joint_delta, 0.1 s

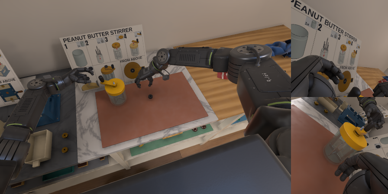R joints 72 39 -100 74 116 -41 -60, 552 -148 95, 0 -1 -100, 24 97 -1, 39, tips 12 14 105, 20 65 105, 5 65 105, -9 34 55, -18 33 50. L joints 43 24 -36 48 122 -61 -14, 610 102 181, -29 -92 -26, -95 30 0, 38, tips 13 -14 104, 20 -65 105, 5 -65 105, -8 -34 55, -18 -33 50. Torso joints 881. Base. Head -17 57. Camera 122 -21 678, 52 -16 -84, -29 -96 0

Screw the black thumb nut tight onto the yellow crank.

R436481559412552355229499t500500499i500500500m500500500r500500500l500500500 L500500500499500499499501t500500500i500501500m500500500r500500501l500500500 B500500500
